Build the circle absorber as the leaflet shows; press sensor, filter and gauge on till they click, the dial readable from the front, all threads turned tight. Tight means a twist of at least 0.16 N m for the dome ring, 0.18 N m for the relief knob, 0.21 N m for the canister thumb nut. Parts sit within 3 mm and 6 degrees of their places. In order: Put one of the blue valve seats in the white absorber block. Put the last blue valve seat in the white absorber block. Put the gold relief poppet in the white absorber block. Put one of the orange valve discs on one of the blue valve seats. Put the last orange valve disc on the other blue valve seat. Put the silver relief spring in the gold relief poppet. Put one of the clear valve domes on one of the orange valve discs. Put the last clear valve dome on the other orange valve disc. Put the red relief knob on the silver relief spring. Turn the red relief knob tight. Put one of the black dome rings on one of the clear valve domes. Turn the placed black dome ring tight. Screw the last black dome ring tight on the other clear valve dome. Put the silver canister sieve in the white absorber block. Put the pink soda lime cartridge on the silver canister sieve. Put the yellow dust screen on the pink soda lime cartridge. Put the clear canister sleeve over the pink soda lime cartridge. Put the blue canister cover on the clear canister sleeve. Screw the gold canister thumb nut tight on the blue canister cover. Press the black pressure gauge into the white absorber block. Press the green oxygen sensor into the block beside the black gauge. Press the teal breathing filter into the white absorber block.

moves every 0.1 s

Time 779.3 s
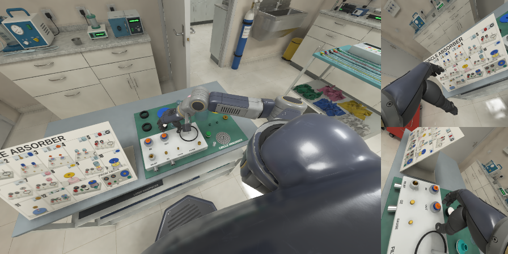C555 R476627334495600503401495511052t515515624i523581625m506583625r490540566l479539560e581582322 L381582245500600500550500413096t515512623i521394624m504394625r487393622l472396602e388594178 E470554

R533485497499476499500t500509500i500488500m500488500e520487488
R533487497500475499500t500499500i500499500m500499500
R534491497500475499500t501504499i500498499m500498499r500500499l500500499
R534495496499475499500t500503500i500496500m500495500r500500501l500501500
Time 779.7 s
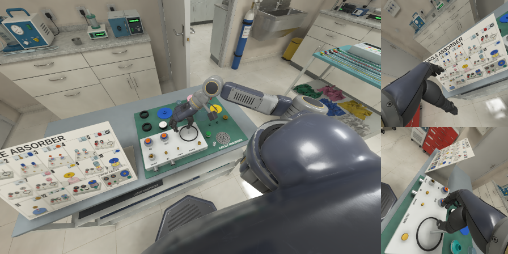C555 R490621333495600502403496475039t515521624i523574625m506575625r490540566l479539559e589579316 L381582245500600500550500413096t515512623i521394624m504394625r487393622l472396602e388594178 E470554

R534500496499475498500i500495500m500495500l500500501
R534505497500475498500t500502500m500496500r500500501l500500501e505499495
R534509497500475498500t500504499r500500499l500500499e504499496
R534513497500476498500t500501500i500499500r500500499l500500499e502501497
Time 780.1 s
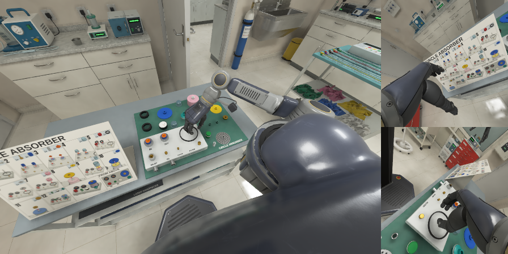C555 R505623332497600500419497441029t515526624i523569625m506569625r490540566l479539560e592580313 L381582245500600500550500413096t515512623i521394624m504394625r487393622l472396602e388594178 E470554

R534518496500476498500t500502500i500498500m500499500e502502497
R533521496500475498500t500506499i500496499m500496499r500500498l500500498e501502498
R532522497501476499500t500499500i501500500m501500500r500500501l500500501e501502498
R530521497501478499500i500501500m500501500r500500501e501501498
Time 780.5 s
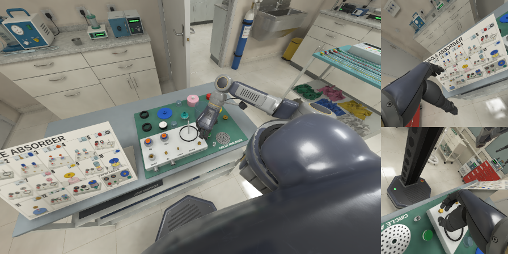C555 R519632330498600500446499416022t515529623i524566625m506566625r490540565l478539558e593581311 L381582245500600500550500413096t515512623i521394624m504394625r487393622l472396602e388594178 E470554

R527519497500481499500t500496501e501502498
R521518497500484499500e500501500
R514519498501489499500
R508518499501494499500
